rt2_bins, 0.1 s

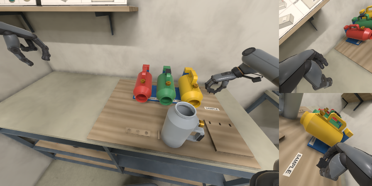R 569 -522 92, 1 2 -100, 44 90 2, 24, tips 17 27 123, 25 67 124, 6 67 124, -14 42 56. L 540 364 339, 0 0 -100, -91 42 0, 39, tips 17 -19 123, 26 -74 124, 6 -75 124, -13 -40 67. Base. Head -5 41. Camera 134 -8 488, 75 -6 -66, -9 -100 0

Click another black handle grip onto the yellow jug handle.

0 128 138 144 132 127 133 231 128 128 128 128 128 128 128 128 128 128 128 128 128 128 128 128 128 128 151 128 128 128 128 128 128 128 128 128 128 128 128 128 128 128 128 128
